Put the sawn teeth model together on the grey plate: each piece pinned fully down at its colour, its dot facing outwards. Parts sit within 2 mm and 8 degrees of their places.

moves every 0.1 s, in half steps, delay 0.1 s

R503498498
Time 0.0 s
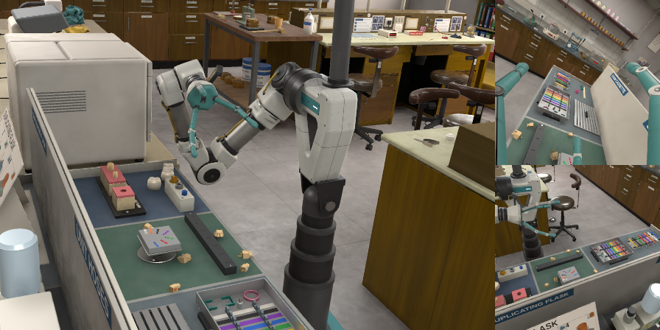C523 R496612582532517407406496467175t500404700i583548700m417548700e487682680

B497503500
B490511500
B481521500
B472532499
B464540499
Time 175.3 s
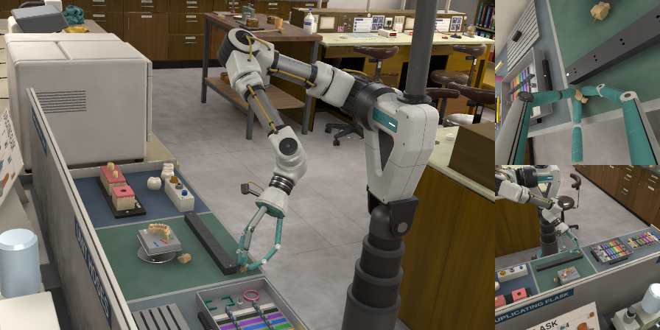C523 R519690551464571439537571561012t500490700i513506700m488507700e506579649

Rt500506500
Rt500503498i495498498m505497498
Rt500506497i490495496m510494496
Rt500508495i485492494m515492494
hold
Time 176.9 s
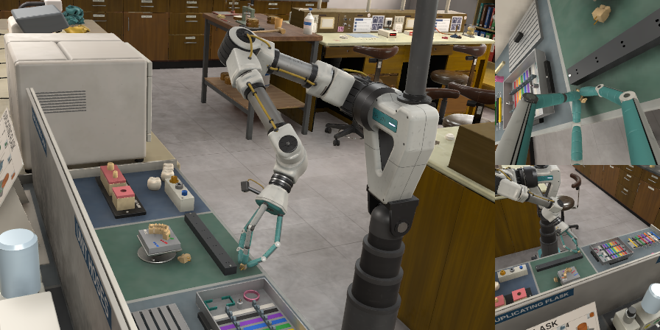C523 R519687551464571439537571560003t500499697i511505699m490504699e506577650

R480458521486526457500e506480589
R469472530482540438500i485496495m516496494e502498610
R461484537481550425500e502510617
R457490542482558415500e503526619
R453492542485564411500t500503499e502548625
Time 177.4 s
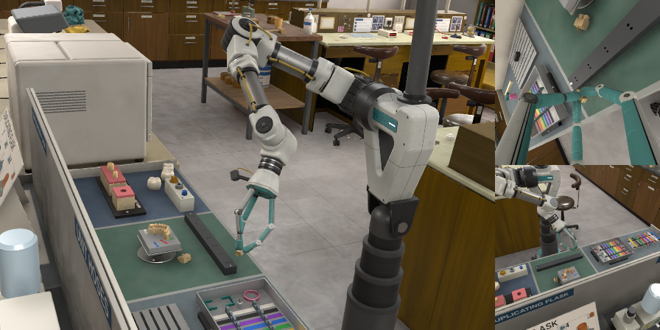C523 R515681556474575440568559544003t500499697i511505699m490505699e507573667

R451494543487568408500
R450494541490568408500i484496494
R450494541495570410500
R451496543502570408500
R454496544506570408500
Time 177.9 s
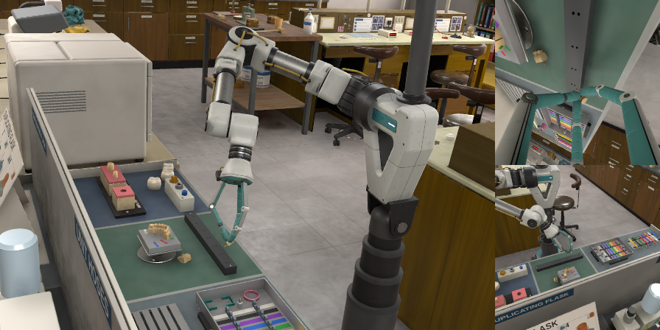C523 R506680565495581441600507500003t500499697i511505699m490505699e508585688

R454496544512570410500
R455496543515570412500
R457496542520568416500t500502499
R463498536522560427500
R469498530522550438500t500502500m517495493
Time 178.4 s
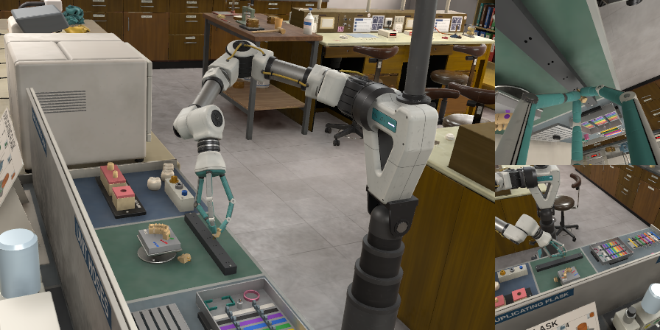C523 R497680574517582445574452453003t500499697i511505699m490505699e509595696

R477498520517538455500
R485498514512526470500
R492502507m516496494e497502495
R499506503e498504497
R500506500i483496494e497504495
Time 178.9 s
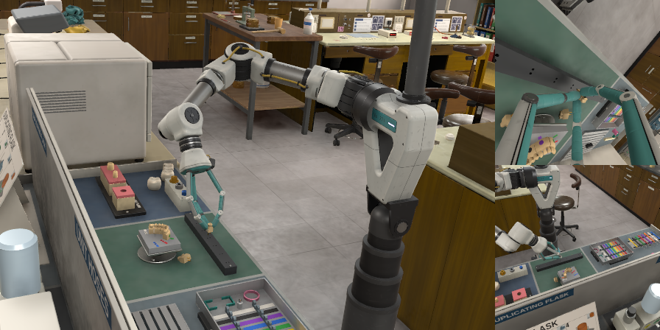C523 R493680579529580448541440432003t500499698i511505699m490505699e508597695

hold
R502500499500500500500
hold
Rt500502500
hold
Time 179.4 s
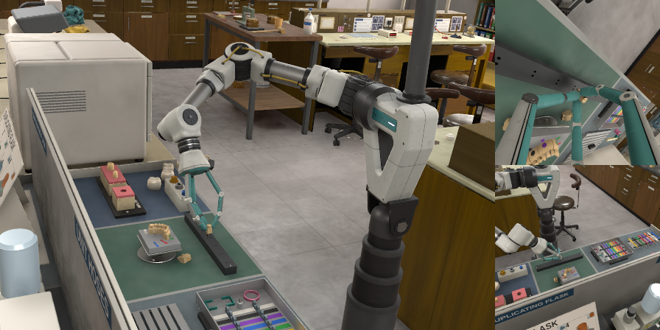C523 R493681579530580448540440431003t500499698i510505699m490505699e508597695

R504498500
hold
R503498498t500501499m517496493
R505498497
R504500495
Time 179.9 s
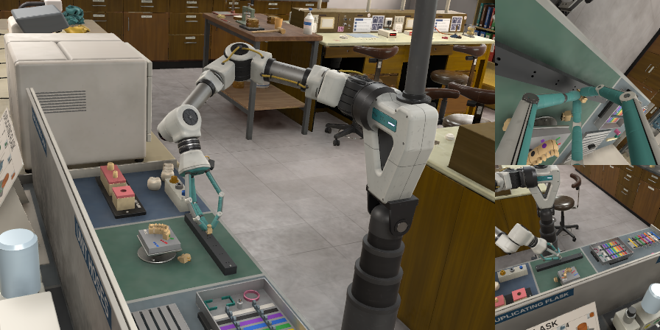C523 R493681579530580448540440431003t500499698i510505699m490505699e508597695

Ri484496494
R503504498
R502506499
R503508501i483496494
R502506499
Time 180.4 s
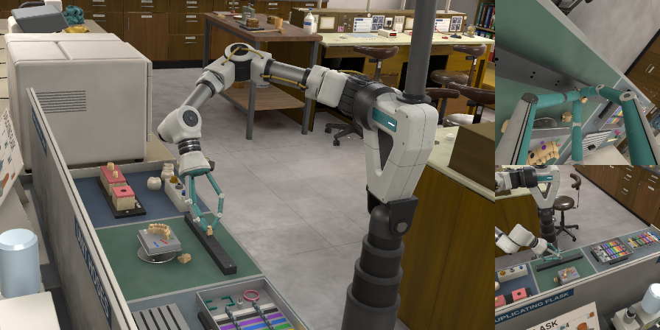C523 R493682579530580448540440431003t500499697i511505699m490505699e508597694

Rt500501500
hold
R503498498
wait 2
R504502500500504500500
R505504501497508499500
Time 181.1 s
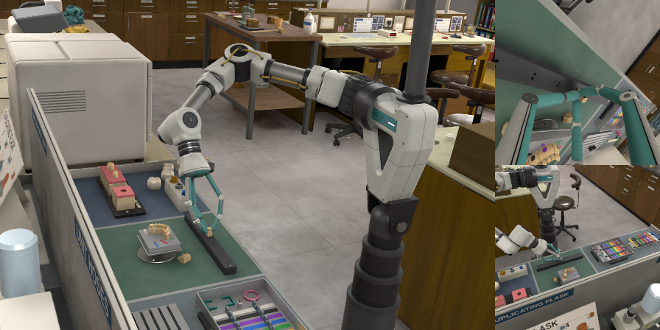C523 R493683579530580448540440431004t500498698i510505699m490505699e507598694

R504508502497512499500m517497494
R504508502497512499500t500501500i487497496m513498496
R504504500501508502500t500501500i496499499m504499499
R505500497506504503500t500499500i501500500m499500500
R506494494517502509500t500498500i501501500m499500500
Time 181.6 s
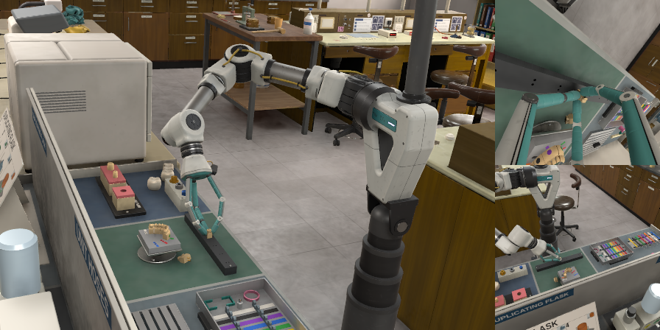C523 R493685579527579445536439429004t500498698i511505699m490505699e508598697

R507492491529500513500t500497500i501501500m499501500e492454456
R507488489542500519500t500497500i502501500m499501500e487434427
R509488488551500523500t500492501i504503500m496503500e486430406
R506488487552500525500t500488501i506504500m494504500e489430399
R507490489547500524500t500489501i503503500m496503500e492448405
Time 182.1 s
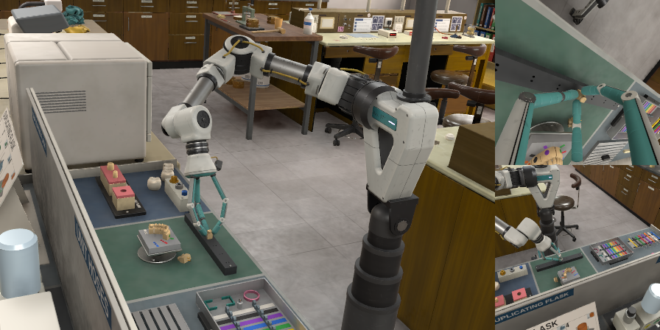C523 R494684579519590461540457419012t500494698i514507699m487506699e506588686

R502490492536500518500i500501500m499501500e496466426
R504490495524500514500m501500500e498482453
R502484496514494508500t500499500
R504474495507486508500m501500500
R506466494504470507500
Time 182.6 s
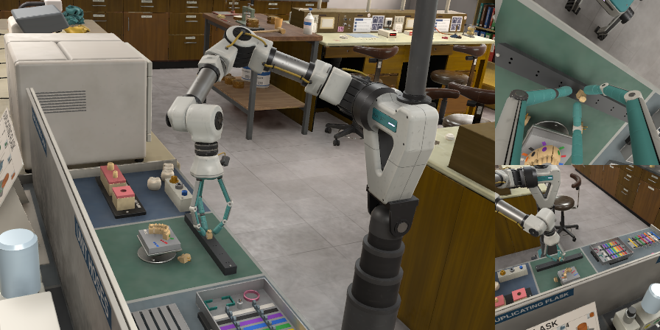C523 R493684579507598484544482412024t500483699i516509699m484509699e506581672

R507464491506452510500
R509472488507432512500
R509482483509416515500
R509492483509406515500
R511496484511402514500
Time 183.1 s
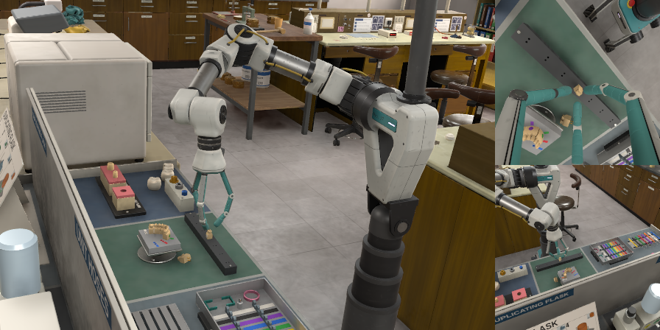C523 R494678578505599489568489427024t500482699i516509699m484509699e506579668

R510498485511410510500
R509498488510424508500
R506498490508444505500e500498477
R506498494506462503500e500500484
R504498495504478502500e501496490
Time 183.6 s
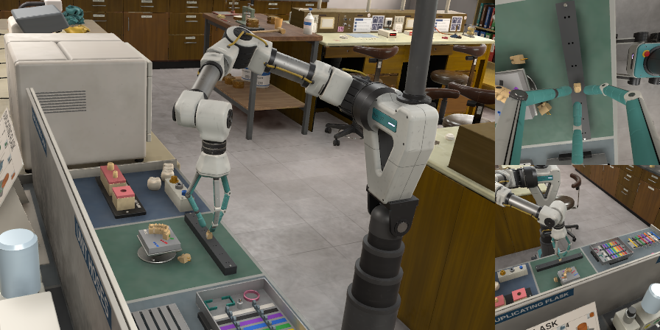C523 R495678576501600498598498479024t500482699i516509699m484509699e505579661

hold
hold
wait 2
R503500498
R503504498
R503514498
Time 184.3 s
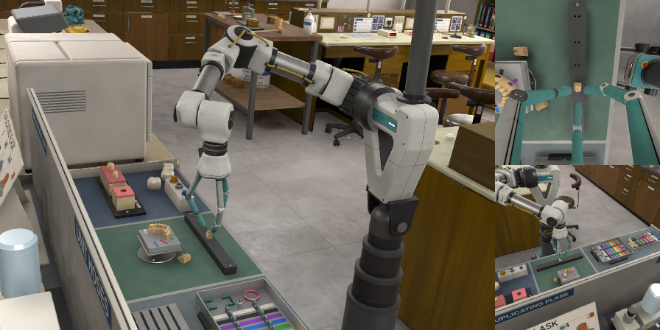C523 R495678575500600500600500492024t500482699i516509699m484509699e505578660

R503522501
R503526501
R503526501500502500500
R503520498
R503514498
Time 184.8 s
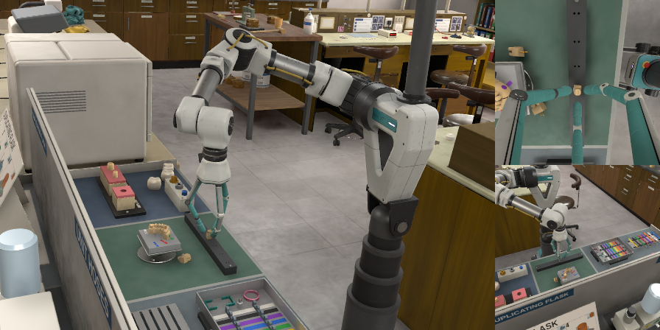C523 R495682576500600500600500492024t500482699i516509699m484509699e505580659

R503508498
hold
hold
Rt500502500i498499500m502499500
Rt500504500i496498500m504498500
Ri496498500m504498500
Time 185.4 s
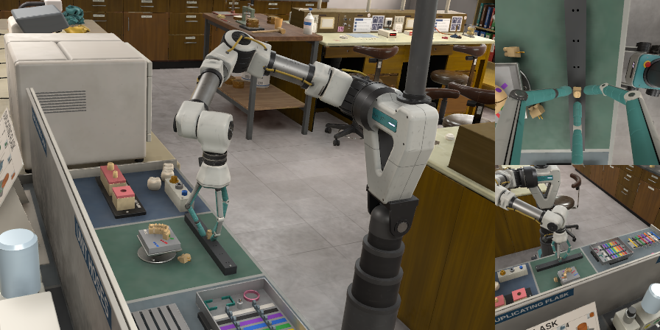C523 R495685575500600500600500491023t500482699i516509699m484509699e504582659

Rt500504500i496498500m504498500
Rt500504500i496498500m504498500
Rt500499500i496497500m504498500
Ri501500500m504498500
Rm504498500
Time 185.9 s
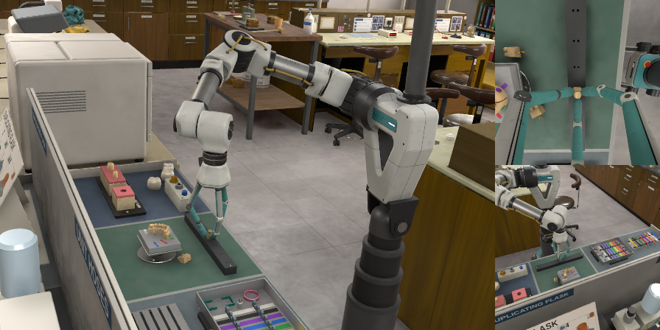C523 R495684575500600500600500491013t500486700i511507700m491505699e504582659

Rm504498500
Rm504498500
Ri498499500m501499500
Rt500505498i492495497m505497497
Rt500508498i489493496m508495496
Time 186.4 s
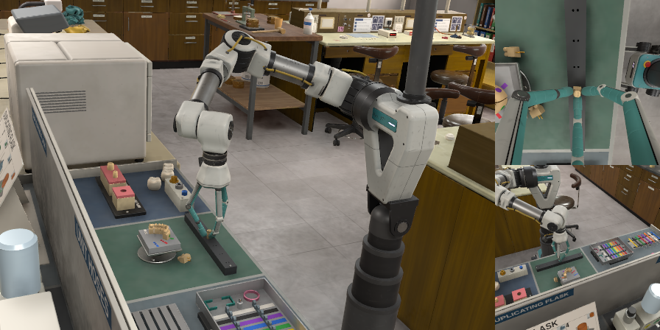C523 R495684575500600500600500491010t500485699i512507700m496503699e504582659

Rt500506498i492495497m507496497
Rt500507498i492495497m507496497
Ri492494497
R502500499
Rt500507498m507496497
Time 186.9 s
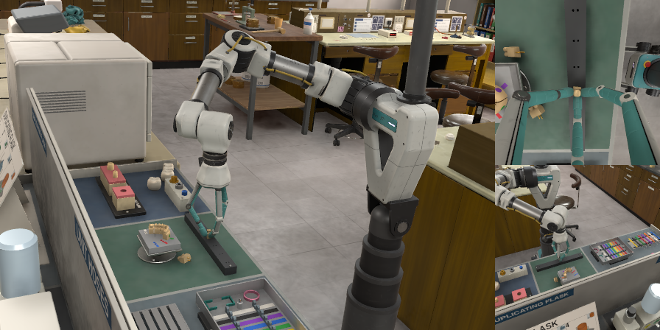C523 R495684575500600500600500491006t500487699i509506699m497502698e504582659

hold
Ri491493497m508495497
Ri491493496
Rt500508497m508495496
Ri490492496m509495496
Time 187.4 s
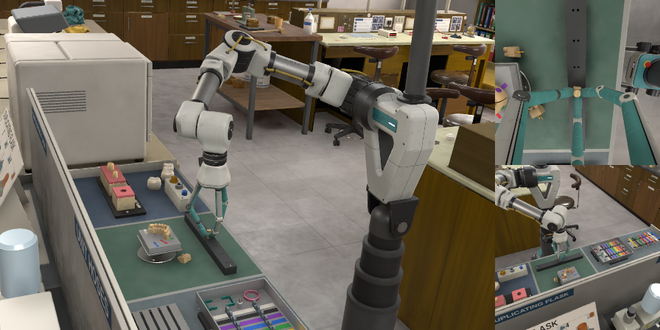C523 R495685575500600500600500491006t500487699i509506699m497501698e504582659

R502494499t500510497i489491495m510494495
R503484498
R503462498
R503436498
R499414498500504500500
